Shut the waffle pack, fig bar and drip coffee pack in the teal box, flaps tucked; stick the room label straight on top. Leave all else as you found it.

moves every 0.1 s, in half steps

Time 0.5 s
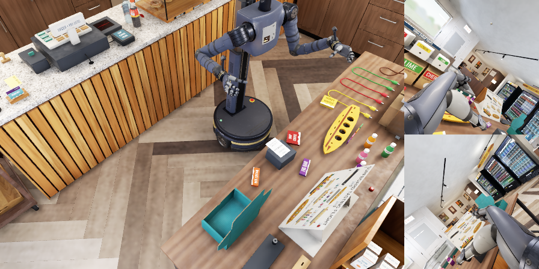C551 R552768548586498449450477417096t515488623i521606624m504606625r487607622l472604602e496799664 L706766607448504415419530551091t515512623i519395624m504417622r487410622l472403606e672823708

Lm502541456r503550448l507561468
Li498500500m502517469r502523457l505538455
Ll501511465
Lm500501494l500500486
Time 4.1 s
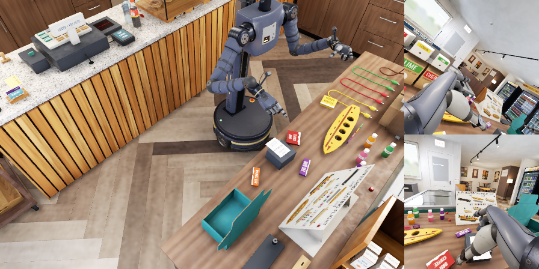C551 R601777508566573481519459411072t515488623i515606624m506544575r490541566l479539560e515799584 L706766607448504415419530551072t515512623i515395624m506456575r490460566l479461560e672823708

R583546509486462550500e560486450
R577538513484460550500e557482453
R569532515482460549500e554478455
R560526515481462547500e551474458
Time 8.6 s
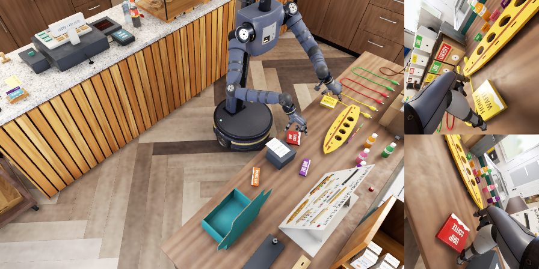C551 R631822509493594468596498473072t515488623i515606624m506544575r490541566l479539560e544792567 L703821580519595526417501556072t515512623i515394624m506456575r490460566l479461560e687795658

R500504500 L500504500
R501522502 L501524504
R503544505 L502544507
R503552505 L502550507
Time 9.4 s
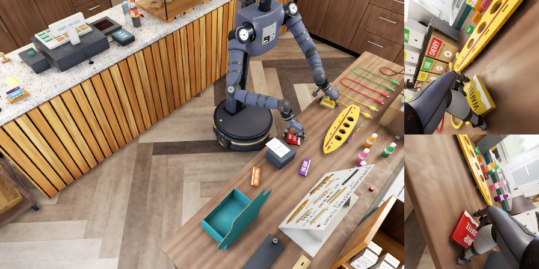C551 R632835509493594468596498473072t515487623i515606624m506544575r490541566l479539560e544797570 L703835580519595526417501555072t515512623i515394624m506456575r490460566l479461560e685800661

hold
hold
R500500500t501509502i500492502 L499498502t501492502i500508502
R499494502t501512502i500489502 L499492502t501488502i500511502
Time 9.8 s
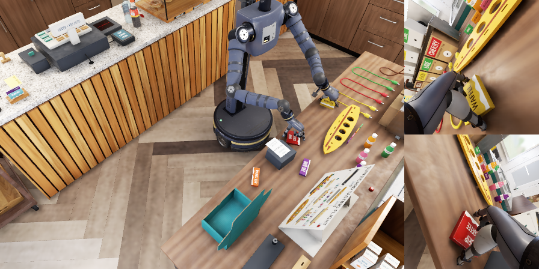C551 R632835510492594468596499473072t514487623i515605624m506544575r490541566l479539560e545797570 L703835580519595526417501555072t514512623i515395624m506456575r490460566l479461560e685800661

Rt501512501i500488501 Lt501489501i500512501
Rt501513500i500489500 Lt500497500i500503500
Rt501512500i500490500 Lt500498501i500503501m500500499r500500499l500500499
Rt501505501i500498500m500500499r500500499 L500498500t500493502i500507502m500500497r500500497l500500497
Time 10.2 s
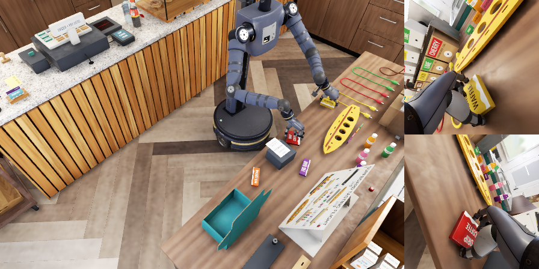C551 R632834510492594468596499473050t514502624i515589626m506544575r490541566l479539560e544796570 L703834581519595526417501556060t515505624i515403625m506456574r490460566l479461560e685800661

Rt501508501i500494500m500500498r500500498l500500498 Lt500488502i500511502l501500497
Rt501512501i500489500m500500497r500500497l501500497 Lm500500497r500500497
Rt501513500m500500497r500500497 Li500511501m500500497r500500497l501499497
R500498500t501514500i500489500m500500497r500500497l501501497 L500496500m500500497
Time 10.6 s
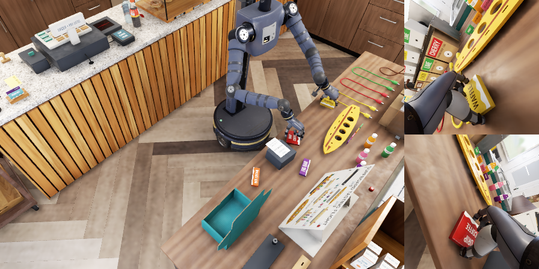C551 R632834510492594468596499473048t514502624i515588625m506544572r490540564l479539557e544796570 L703834581519595526417501556058t515503625i515404626m506456571r490460563l479461557e685800661

R500484500i501489500m500500497r500500497 L500484500m500500497r500500497l500500498
R501466498m500500497r500500497l500500498 L500466500m500500497r500500497l500500498
R500444500m500500497r500500497l500500498 L500444500e515478492
R499430502500498500500 L499430502500504500500t499489501m500500497r500499497l500499498e519472491
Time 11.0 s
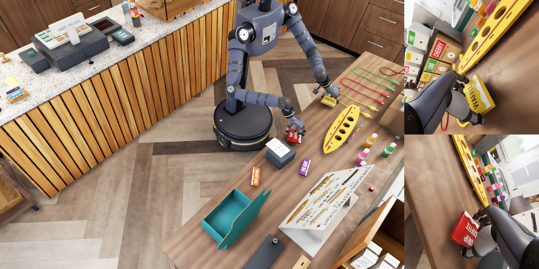C551 R632827510493594468596498473047t515504624i515588626m506544568r490540560l479540554e544794569 L703827581519595526417501556058t515503625i515405626m506456567r490460559l479460553e687797660

R499426504500486500500m500500497r500501497l500501498 L500428508500516500500e526478503
R501430504500470500500 L499434512500528500500m500500497l500499498e533484517
R502444509500460500500m500500497l500501498 L500446516500538500500
R502458509500454500500r499501499 L501460519500546500500m500499498r500499499l500499499
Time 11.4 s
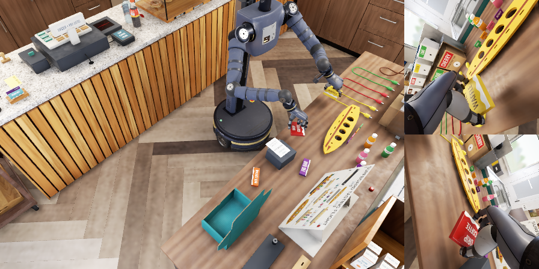C551 R632814510498594467599498488047t515504624i515588626m506544565r491541557l479540552e543788565 L703814582523595523426502568057t514503625i515405626m506456564r490459557l478459552e694794663

R502464509500452500500m500501498r499501499l500501499 L500468521500548500500
R502464509500452500500 L500470521500548500500
R502466509502450501500 L501468519500550500500r499498499
R502466509502450501500 L501468519499548502500
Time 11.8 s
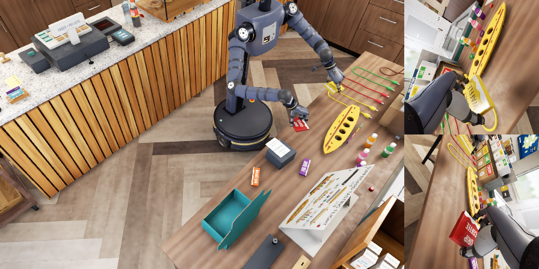C551 R633805513511594469596499529048t515504624i515588626m506545563r490542556l478542551e545783562 L703806587531595511460502592058t514503625i515405626m506455563r490458556l478458551e701793674

R502466509500454500500 L500468521501548502500
R502468509500456500500 L500468521502548501500
R502470507500460500500 L502468521500548500500
R503474505500464500500 L502468521500548500500
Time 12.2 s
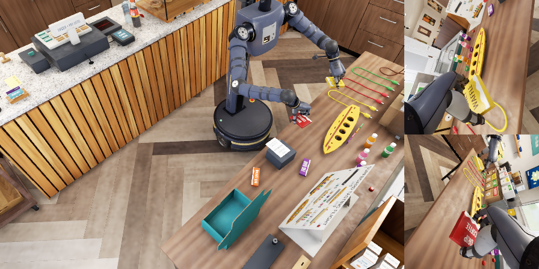C551 R634798515521594474581498559048t515504624i515588626m506545563r490542556l478542551e551778559 L704799591533595500496501600058t514503625i515405626m506455563r490457556l478458551e708789682

R503480505500470500500 L503468519499548502500
R501484504500476500500 L503468519499548502500
R499486504499482502500 L503470519500546500500
R499488502499486502500 L501470519500544500500
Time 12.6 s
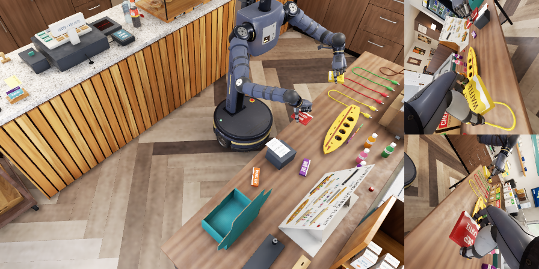C551 R634794516525594479568499574048t515504624i515588626m506545563r490542556l478542551e556774557 L704792595530595489532501595058t514503625i515405626m506455563r490457556l478458551e712785689

R499494502500492500500 L501472517500540500500
L502476515500536500500
R500500500 L501482511499530502500
L502484509500524500500
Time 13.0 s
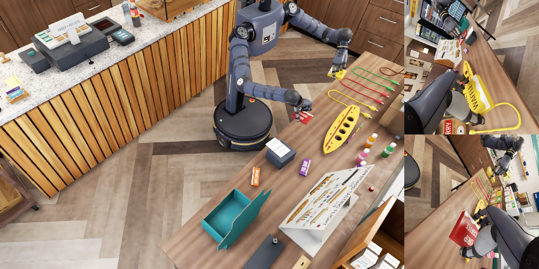C551 R634794516526594480565499576048t515504624i515588626m506545563r490542556l478542551e557773557 L704787597526595480557502582058t514503625i515405626m506455563r490457556l478458551e714782692

L502488509502520501500
L500490506502514501500
L501494504500508500500
hold
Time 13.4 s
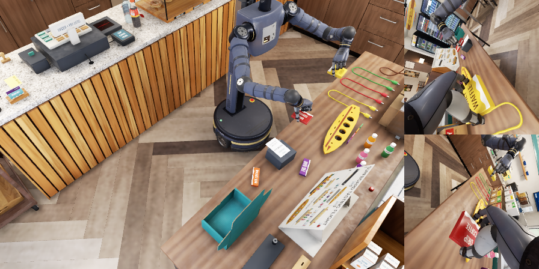C551 R635794516526594480565499576048t515504624i515588626m506545563r490542556l478542551e557773557 L704785599524595478566501575058t514503625i515405626m506455563r490457556l478458551e715780691

hold
Lt501490502
hold
B500500496
B500500490
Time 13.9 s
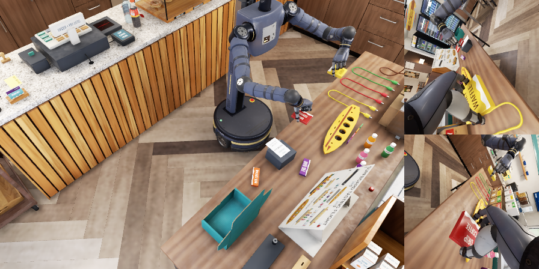C551 R634793516526594480565499576048t515504624i515588626m506545563r490542556l478542551e557773557 L704785599523595478566501575058t515504625i515405626m506455563r490457556l478458551e715780691

B500500481
B500500474
R496500499 L497500497 B500500467
B500500461
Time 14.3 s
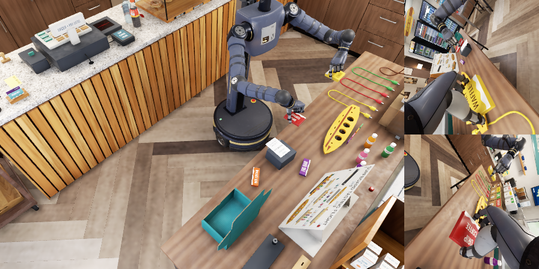C551 R621794513524594478571499571048t515504624i515588626m506545563r490542556l478542551e548773560 L697785590522595476571501570058t515504625i515405626m506455563r490457556l478458551e715781682

L498498499 B500500454
R498498499 B500500448
B500500442
B500500437
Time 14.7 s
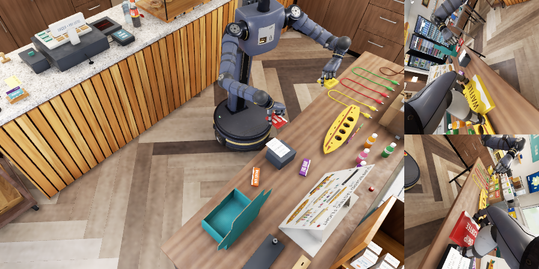C551 R594793509520594474581499559048t515504624i515588626m506545563r490542556l478542551e529773567 L681785573518595473581501558058t515504625i515405626m506455563r490457556l478458551e713781661

R498500501t500512500r500501499 B500500433
R498500501 L498500499 B500500429
B500500426
B500500422
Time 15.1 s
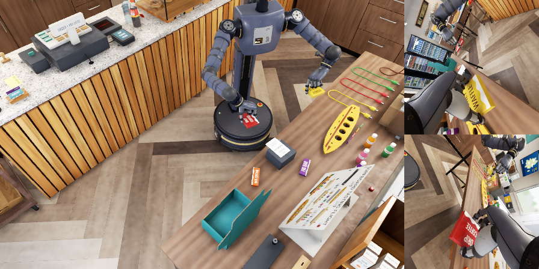C551 R556793512514594470592499540048t514504624i515588626m506545563r490543556l478542551e505773582 L655785555511595470592501539058t515503625i515405626m506455563r490457556l478458551e705781634

B500500420
L499498502 B500500418
B500500417
R499498502 B500500417
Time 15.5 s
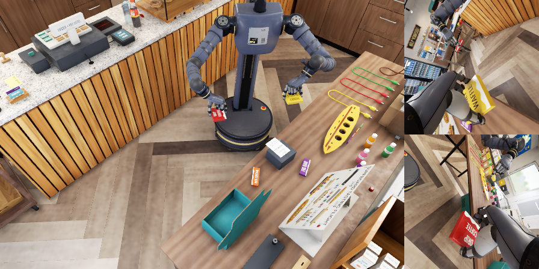C551 R519794522508594468598499519048t514504624i515588626m506545563r490543556l478542551e482773606 L625785544505595468598501519058t515503625i515405626m506455563r490457556l478458551e689781607

Lt499489501 B500500418
B500500419
B500500420
B500500422
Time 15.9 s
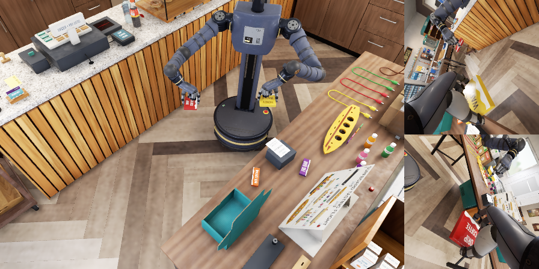C551 R477793548499594467600499491048t514504624i515588626m506545563r490543556l478542551e466773634 L585785538496595468600501490058t514503625i515405626m506455563r490457556l478458551e666781584

B500500425
B500500430
B500500434
B500500439
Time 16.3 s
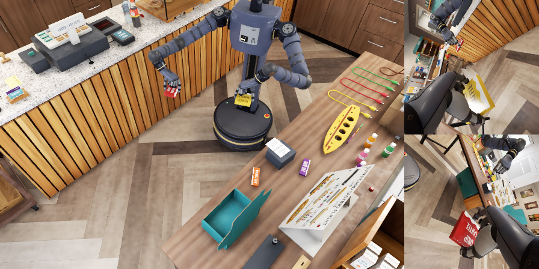C551 R450793575491594468595498470048t514504624i515588626m506545563r490543556l478542551e458773662 L553785542489595470595501469058t514503625i515405626m506455563r490457556l478458551e643781569

B500500444
B500500450
R502500499 B500500456
B500500462
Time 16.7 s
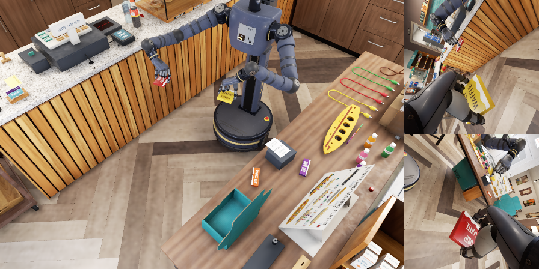C551 R434793598487594470589498455048t514504624i515588626m506545563r490543556l478542551e456773682 L531785549484595472589501454058t514503625i515405626m506455563r490457556l478458551e624781561

L502500499 B500500469
R501498498 B500500477
L502498499 B500500484
R503498497 L504498499 B500500491
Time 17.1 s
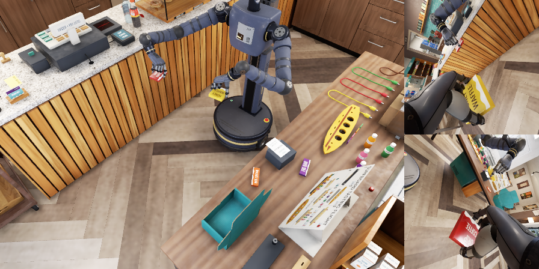C551 R428793609484594471586498449048t514504624i515588626m506545563r490543556l478542551e456773692 L521785554482595473585501448058t514503625i515405626m506455563r490457556l478458551e614780559

hold
hold
hold
L500500500
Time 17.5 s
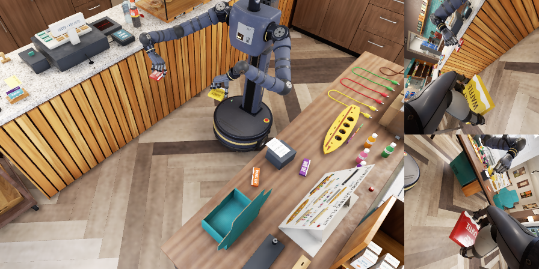C551 R428793610484594471585499448048t514504624i515588626m506545563r490543556l478542551e456773692 L521785554482595473585501447058t514503625i515405626m506455563r490457556l478458551e614780559

hold
hold
Lt501490502 B501500500
B504500500
B509500500
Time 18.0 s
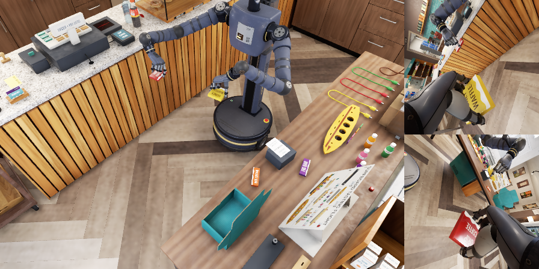C551 R427793609484594471585499448048t514504624i515588626m506545563r490543556l478542551e455773692 L520784553482595473585501447058t515504625i515405626m506455563r490457556l478458551e614781558

B515500500
B521500500
B526500500
B531500500
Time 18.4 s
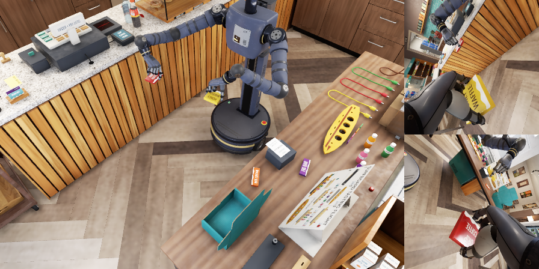C551 R421793601484594471585499448048t514504624i515588626m506545563r490543556l478542551e450773685 L513785546482595473585501447058t515504625i515405626m506455563r490457556l478458551e608781552

B535500500
B540500500
B544500500
B548500500
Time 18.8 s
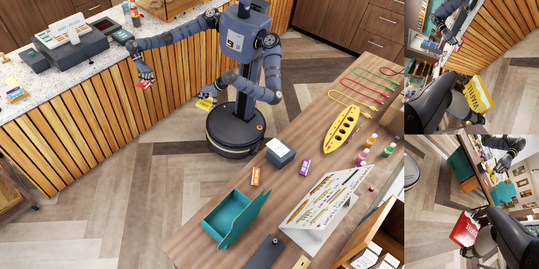C551 R409793588484594471585499448048t514504624i515588626m506545563r490543556l478542551e438773672 L501785532482595473585501447058t515504625i515405626m506455563r490457556l478458551e596781539

B552500500
B556500499
B559500499
B562500500
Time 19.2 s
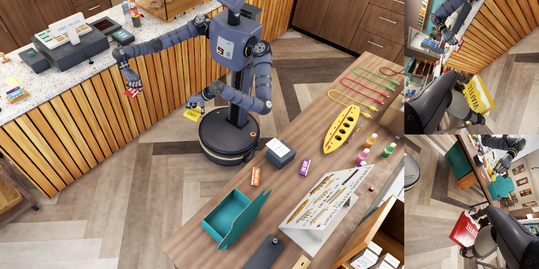C551 R392793569484594471585499448048t514504624i515588626m506545563r490543556l478542551e422773654 L484785514482595473585501447058t515504625i515405626m506455563r490457556l478458551e580781521

B565500500
B567500500
B569500500
B570500500
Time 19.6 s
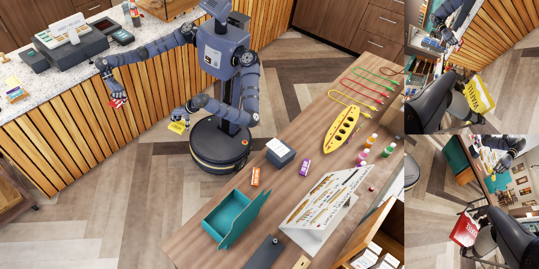C551 R372793547484594471585499448048t514504624i515588626m506545563r490543556l478542551e403773632 L465785491482595473585501447058t515504625i515405626m506455563r490457556l478458551e560781499

B571500500
B572500500
B572500500
B572500500
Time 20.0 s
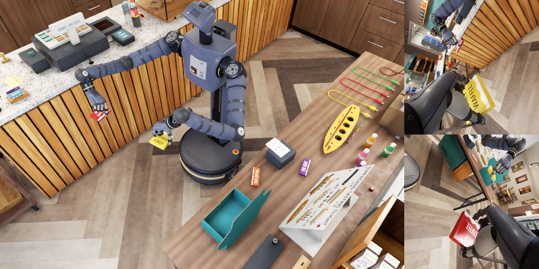C551 R353793526484594471585499448048t514504624i515588626m506545563r490543556l478542551e382773609 L446785471482595473585501447058t515504625i515405626m506455563r490457556l478458551e539780475

B572500500
B571500500
B569500499
B567500499
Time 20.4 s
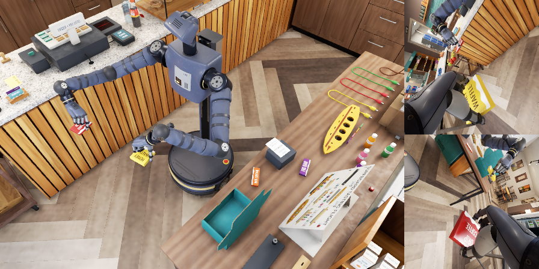C551 R330793500484594471585499448048t514504624i515588626m506545563r490543556l478542551e361773586 L422785444482595473585501447058t515504625i515405626m506455563r490457556l478458551e518780452

B565500500
Lt499490501 B563500500
B560500500
B557500500
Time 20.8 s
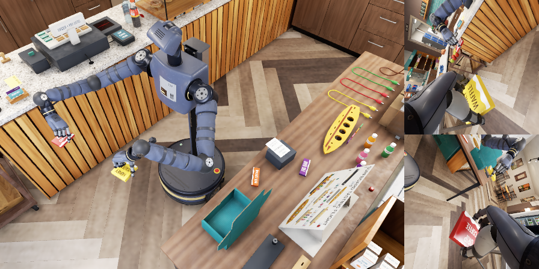C551 R312794480484594471585499448048t514504624i515588626m506545563r490543556l478542551e342773565 L404785424482595473585501447058t514503625i515405626m506455563r490457556l478458551e500780431

B554500500
B550500500
B546500500
B541500500
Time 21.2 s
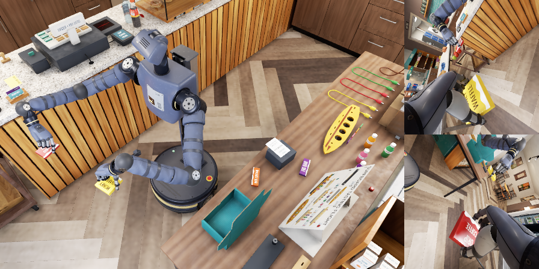C551 R299794465484594471585499448048t514504624i515588626m506545563r490543556l478542551e327773548 L391785410482595473585501447058t514503625i515405626m506455563r490457556l478458551e485780414

B537500500
B532500500
B527500500
B522500500
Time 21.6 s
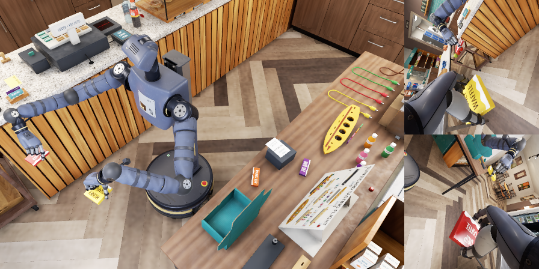C551 R288794454484594471585499448048t514504624i515588626m506545563r490543556l478542551e318773537 L381785398482595473585501447058t514503625i515405626m506455563r490457556l478458551e475780403

B517500500
B512500500
B506500500
hold
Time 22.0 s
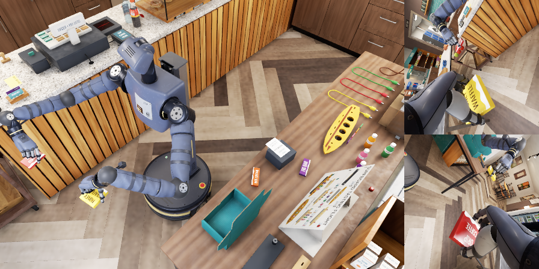C551 R285794450484594471585499448048t514504624i515588626m506545563r490543556l478542551e314773533 L378785395482595473585501447058t514503625i515405626m506455563r490457556l478458551e471780399

hold
hold
hold
Lt501490502
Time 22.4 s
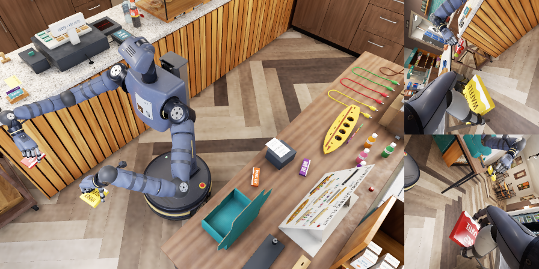C551 R286793451484594471585499448048t514504624i515588626m506545563r490543556l478542551e314773533 L378785395482595473585501447058t514503625i515405626m506455563r490457556l478458551e472780399

hold
hold
hold
B500500501
